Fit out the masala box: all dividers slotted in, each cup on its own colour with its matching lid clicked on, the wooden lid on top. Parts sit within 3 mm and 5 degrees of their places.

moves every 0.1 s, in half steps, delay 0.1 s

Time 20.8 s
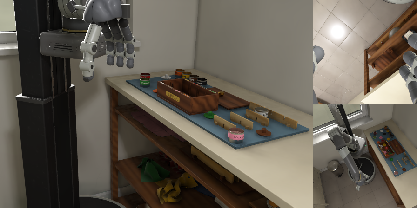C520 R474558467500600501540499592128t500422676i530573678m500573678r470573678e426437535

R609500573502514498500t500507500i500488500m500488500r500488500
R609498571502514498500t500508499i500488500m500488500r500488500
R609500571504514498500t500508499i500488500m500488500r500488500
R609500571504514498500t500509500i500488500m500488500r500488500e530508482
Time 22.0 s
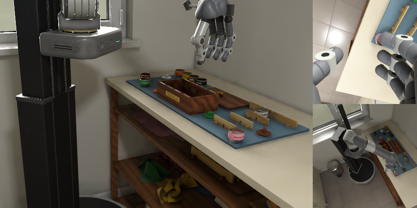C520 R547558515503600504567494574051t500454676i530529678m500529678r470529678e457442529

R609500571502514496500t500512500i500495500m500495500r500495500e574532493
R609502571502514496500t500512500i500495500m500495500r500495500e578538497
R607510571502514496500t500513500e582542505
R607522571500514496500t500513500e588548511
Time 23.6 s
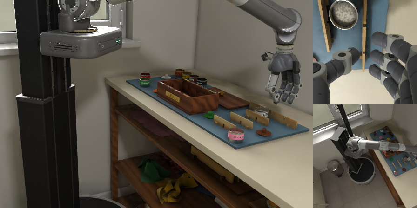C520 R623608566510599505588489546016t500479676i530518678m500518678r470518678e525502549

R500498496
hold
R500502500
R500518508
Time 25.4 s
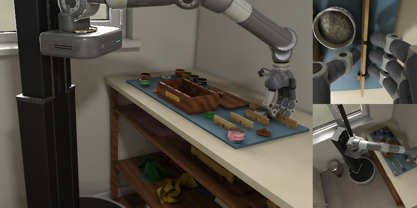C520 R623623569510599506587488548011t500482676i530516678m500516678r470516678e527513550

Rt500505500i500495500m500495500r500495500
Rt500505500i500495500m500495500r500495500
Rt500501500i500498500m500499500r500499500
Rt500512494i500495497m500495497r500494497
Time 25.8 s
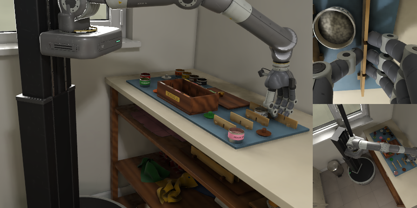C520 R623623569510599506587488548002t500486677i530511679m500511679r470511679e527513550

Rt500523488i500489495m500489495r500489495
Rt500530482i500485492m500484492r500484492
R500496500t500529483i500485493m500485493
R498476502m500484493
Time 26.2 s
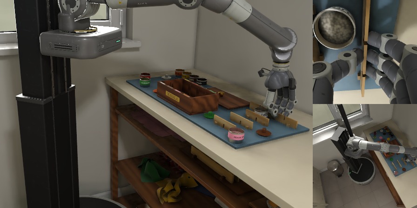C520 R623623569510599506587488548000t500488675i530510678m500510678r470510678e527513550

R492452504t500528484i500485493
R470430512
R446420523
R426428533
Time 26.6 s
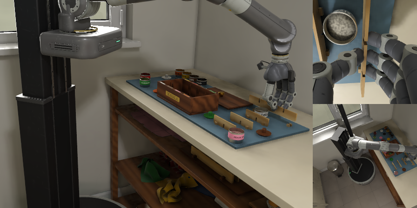C520 R620614570511599506587488548000t500488675i530510677m500510677r470510678e525503549

R411442539498500500500
R399464543e452406497
R393486549498500502500e456424503
R389498549498500502500
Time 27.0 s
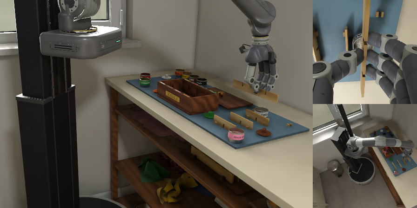C520 R601601579512599504587487548000t500488675i530510677m500510677r470510678e515479547

R389500551
R389500551
R389500549498500500500
R389500549
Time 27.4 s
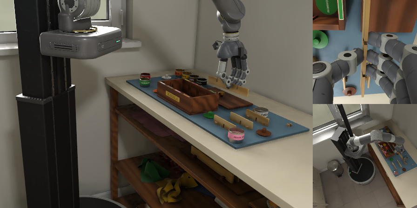C520 R577601590512599503587488548000t500488675i530510677m500510677r470510678e506465551

R389500551e463456540
R395500547498500502500e465462540
R405500543e469466542
R428500533e476476534
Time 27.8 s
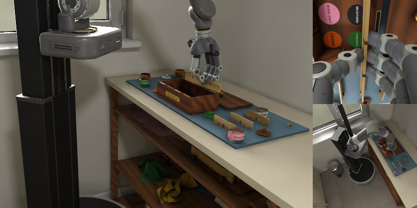C520 R552601601513599502587488549000t500488675i530510677m500510677r470510678e497454562

R454502521500500500500e486488522
R480502508
R494502502500500502500
hold
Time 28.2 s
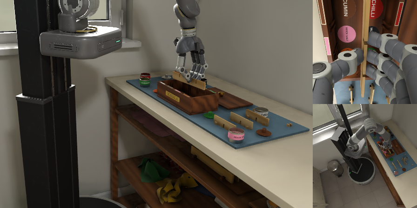C520 R541601606513599501587488549000t500488675i530510677m500510677r470510678e493450567

hold
R500512500500498500500
R498526498500498498500
R498528500502500500500
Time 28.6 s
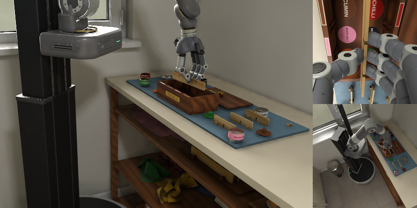C520 R541602606513599501586488549000t500488675i530510677m500510677r470510678e494451568

R498524502506500502500
R500528498506500502500
R502538496506500502500
R502546500504500502500
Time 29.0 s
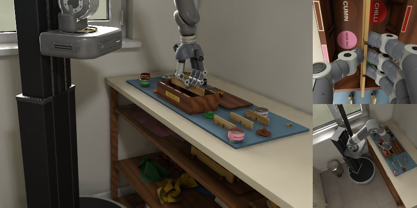C520 R540609606512599504586488549000t500488675i530510677m500510677r470510678e498454568

R500550498
R502542500496500508500
R502528502492500516500
R504518500492500514500
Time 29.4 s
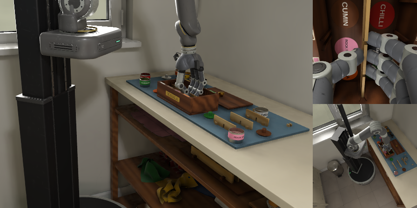C520 R541619606508600505587491549000t500488675i530510677m500510677r470510677e506462570

R502512500494500510500
hold
hold
hold
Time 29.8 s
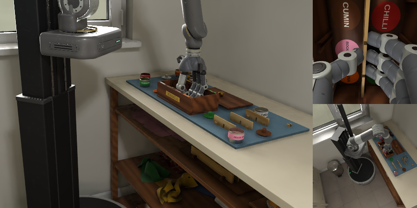C520 R541621606500600500587500549000t500488675i530510677m500510677r470510677e510467567

Rt500515493i500492497m500492497r500492497
Rt500499500i500499500m500499500r500499500
R498500500t500499500i500501500m500501500r500501500
R498498500t500498500i500503500m500503500r500503500
Rt500498500i500504500m500504500r500504500
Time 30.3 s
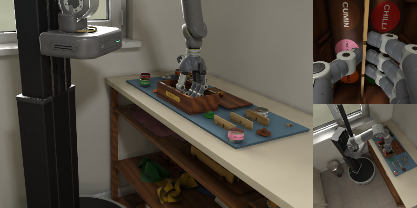C520 R541621606500600500587500549002t500485676i530510678m500510678r470511678e510466567

R500492498t500495500i500506500m500507500r500506500
R502474498t500495500i500505500
R506456494i500504500r500504500
R520440478500500498500
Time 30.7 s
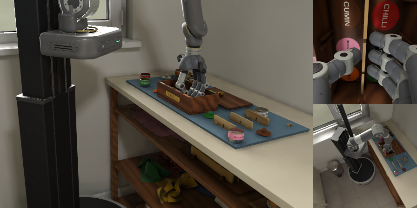C520 R541619606500600500587500549012t500481676i530516678m500517678r470516678e508465566

R537434456
R557452433502500496500
R571478417504500496500e493508430
R579494411504500496500e503524428
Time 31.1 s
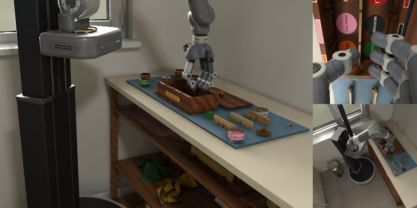C520 R547607599502600501587498549015t500480676i530518678m500518678r470518678e502459557

R581500407504500496500
R579502409502500494500
R579508409502500494500
R577528413502500494500
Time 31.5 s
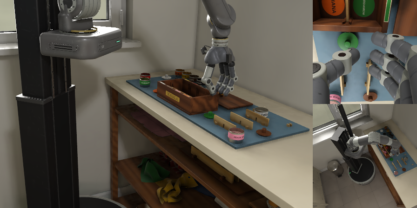C520 R567606577506600504587493549016t500480676i530518678m500518678r470518678e503465543

R569552421502502494500
R551566441502500494500
R532566464
R514550484
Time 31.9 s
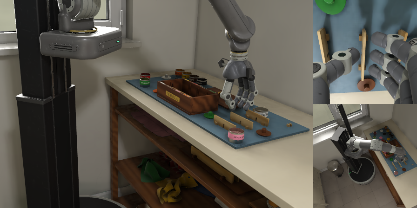C520 R582615560509599506587489549016t500480676i530518678m500518678r470518678e508478533

R504530498
R500512502
R498504502
hold
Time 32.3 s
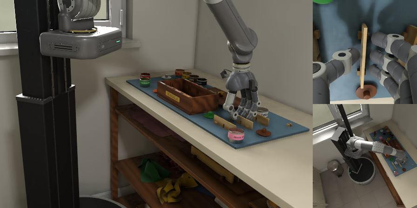C520 R584623557510599506586489549016t500480676i530518678m500518678r470518678e511484532

hold
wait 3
R500500502
hold
hold
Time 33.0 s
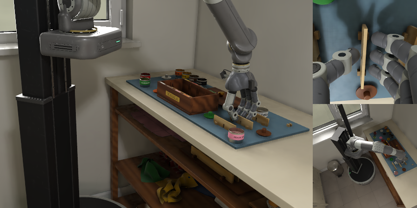C520 R584623558510599506587489549016t500480676i530518678m500518678r470518678e511483532

hold
Rt500505500i500496500m500496500r500496500
hold
Rt500505500i500496500m500496500r500496500
Rt500505500i500496500m500496500r500496500
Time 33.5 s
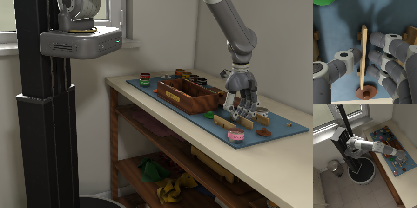C520 R584623558510599506586489549009t500483676i530515678m500515678r470515678e512483532

Rt500505500i500496500m500496500r500496500
Rt500505500i500496500m500496500r500496500
Rt500500499i500501500m500495500r500496500
Rt500506497i500497499m500497499r500498499
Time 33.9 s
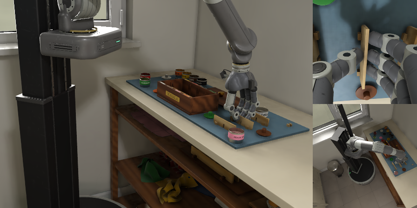C520 R584623558510599506586489549002t500486677i530512678m500512678r470512678e511483532

Rt500518491i500491496m500492496r500492496
Rt500528485i500486494m500487494r500488494
R498486502500502500500t500530483i500486493m500486493r500486493
R496462504500506498500i500486494e482472496
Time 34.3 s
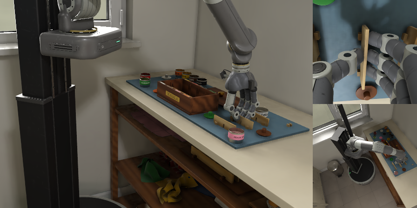C520 R583623558510599506587489549000t500488675i530511677m500511678r470510677e512483532

R484436518500518498500t500528484m500485493
R465416542498536500500r500486494
R451422565496550500500
R445448577496558500500
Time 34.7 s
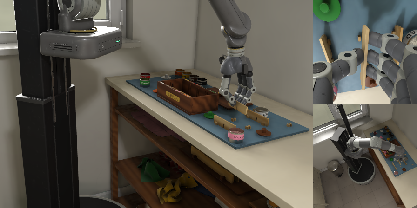C520 R578608564512599503594488531000t500489675i530511677m500510677r470510677e506472537

R443466579496562500500
R441480579496564502500
R439492583494566502500
R439500585494568502500
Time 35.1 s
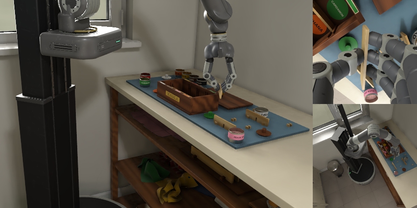C520 R565602582511599494598488484000t500489675i530511677m500510677r470510677e500457558

R435500591496574504500
R431500595496578504500e491496580
R433500593496574504500
R439500583496568504500
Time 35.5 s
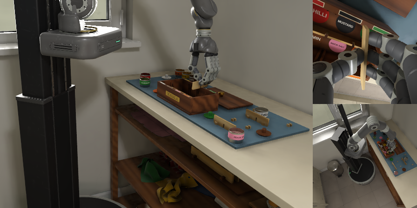C520 R550602602503599486574488434000t500489675i530511677m500510677r470510677e498454579

R457502559498550504500
R476502532500528502500
R490502512500512502500
hold
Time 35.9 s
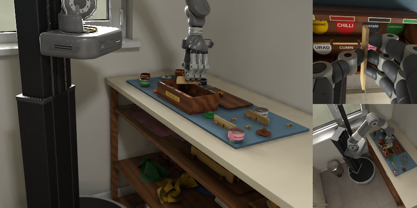C520 R542602613497599484550488414000t500489675i530511677m500510677r470510677e496454589

hold
hold
hold
hold
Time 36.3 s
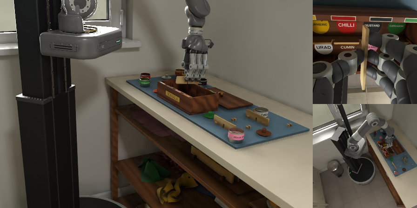C520 R542602613496599484549488414000t500489675i530511677m500510677r470510677e496455589

hold
R500500498
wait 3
R498504502
R496506506498498498500
